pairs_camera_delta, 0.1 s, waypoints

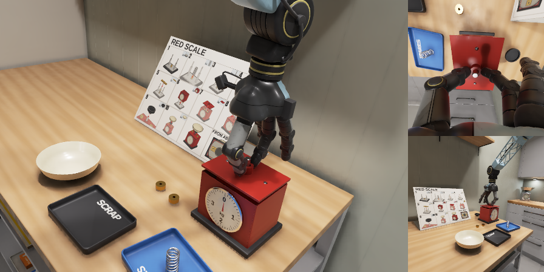R 87 50 648, -10 87 48, 69 -28 66, 20, tips 0 -23 175, 30 101 174, 0 20 178, -30 95 176. Camera 514, 9 -87 -49

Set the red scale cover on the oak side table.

position x=+3 y=-26 z=-14 grip=-14 thumb thumb_x=+0 thumb_y=+12 thumb_z=-5 index index_x=+0 index_y=-4 index_z=+2 middle middle_x=+0 middle_y=-20 middle_z=-8 ring ring_x=+0 ring_y=-1 ring_z=+0
